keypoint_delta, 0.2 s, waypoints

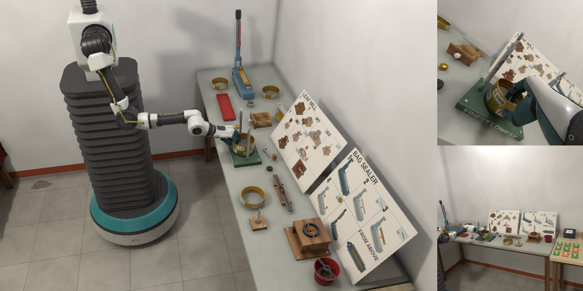R 67 1136 1371, 40 91 9, 90 -41 17, 18, tips 15 30 124, 24 63 125, 6 63 125, -10 41 64, -22 40 58. Base. Camera 1215, 0 65 76, 100 0 0

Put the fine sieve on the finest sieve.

R501487500494502499503499501t500499500i500501500m500500500r500499502l500500501 B500500500
